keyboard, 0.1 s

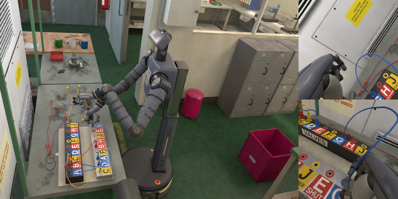R -241 1187 1377, 13 93 -36, -91 -4 -42, 8, tips 19 30 107, 18 62 108, 6 43 68, -10 41 59, -22 41 54. L -310 983 1291, -34 92 -21, 94 33 -10, 35, tips 16 -12 111, 15 -81 112, 6 -44 74, -10 -40 66, -22 -40 59. Base. Camera 1237, 8 55 83, 99 -14 0

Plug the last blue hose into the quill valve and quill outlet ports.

R> a1 r1 i4 j1 x1 thumb -1 1 0 little 0 1 2
